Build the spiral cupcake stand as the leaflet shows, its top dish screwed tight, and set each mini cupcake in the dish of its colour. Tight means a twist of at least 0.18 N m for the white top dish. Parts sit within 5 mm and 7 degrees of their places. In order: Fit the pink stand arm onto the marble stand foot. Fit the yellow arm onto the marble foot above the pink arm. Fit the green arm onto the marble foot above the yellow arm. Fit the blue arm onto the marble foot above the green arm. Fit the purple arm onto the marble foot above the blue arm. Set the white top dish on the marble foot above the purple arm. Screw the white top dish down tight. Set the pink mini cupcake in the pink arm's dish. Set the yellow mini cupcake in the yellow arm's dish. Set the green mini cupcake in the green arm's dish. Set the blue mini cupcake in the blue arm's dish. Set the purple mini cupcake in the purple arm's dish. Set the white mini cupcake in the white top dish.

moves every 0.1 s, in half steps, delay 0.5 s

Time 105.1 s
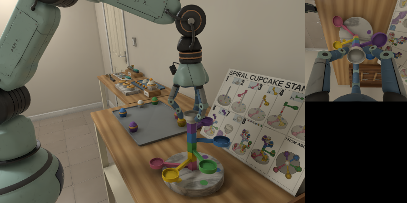C519 R523563395500600500597500475041t500472646i525514646m474514646e441471403

R501498497500602500500
R499498498500602500500
R499498498500604500500
R499496498500604500500
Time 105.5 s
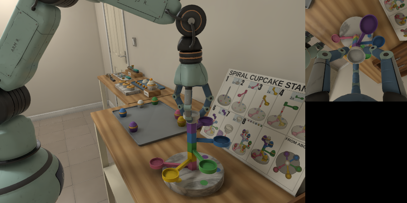C519 R524563395500600500551500414041t500472646i525514646m474514646e441471403

R499498498500602500500
R499498498498602501500
R499496498498604501500
R500498500500602500500
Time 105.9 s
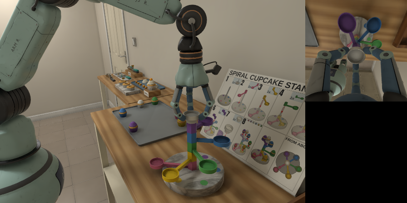C519 R524563395500600501476500403041t500472646i524514646m474514646e441471403

R500498500500594500500i490495496m511494496
R498496501500560500500
hold
R500498500
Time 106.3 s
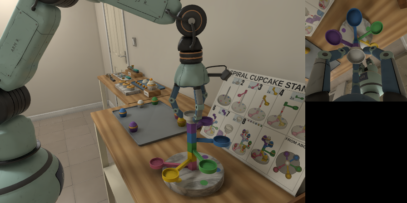C519 R524563395500600500414500449041t500472646i524514646m473514646e441471403

R500498500500500500500
Rt500507498i492496497m508495497
R500498500500496500500t500502499i497498499m503498499
R500498500500492500500t500499500i501500500m499500500
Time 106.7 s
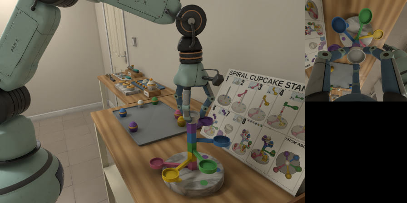C519 R524563395500600500400500491041t500472646i524514646m474514646e441471403

R500498500500490500500t500497500i503501500m497502500
R500500500500480500500t500495500i504502500m496503500
R500500500500446500500t500493500i506503500m495504500
R500500500500412500500t500495500i504502500m498502500
R500500500500396500500
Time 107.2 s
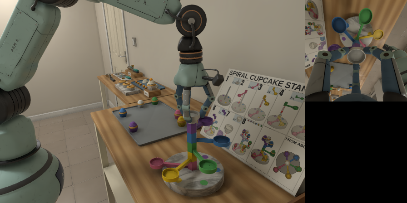C519 R524563395500600501401500489043t500471647i525515646m473515647e441471403

R500500500499394498500
R500500500499392498500
R500500500500392500500
R500500500500394500500
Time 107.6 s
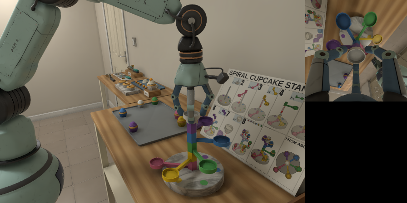C519 R524562395500600500413500451055t500465647i530518647m468518647e441471403

R500500500500396500500
R500500500500394500500
R500500500500392500500
R500500500500392500500
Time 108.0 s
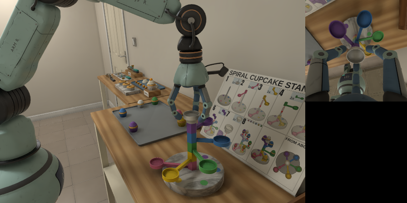C519 R524562395500600500476500403056t500464647i531518646m469518647e441471403

R500500500500392500500
R500500500500392500500
R500500500500396500500
R500500500500394500500
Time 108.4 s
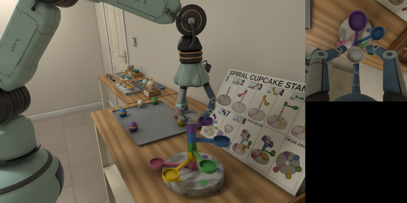C519 R524563395500600500553500415056t500464647i531518646m469518647e441471403

R500500500500392500500
R500500500500394500500
R500500500500394500500
R500500500500396500500
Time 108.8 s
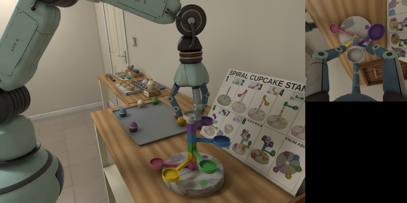C519 R524563395500600500598500480056t500464647i531518646m469518647e441471403

R500500500500394500500
R500500500500394500500
R500500500500392500500
R500500500500392500500
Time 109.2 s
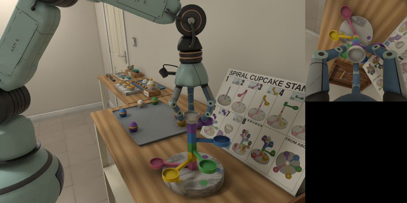C519 R524563395500600500582500557056t500464647i531518646m469518647e441471403

R500500500500394500500
R500500500500396500500
R500500500500394500500
R500500500499394498500
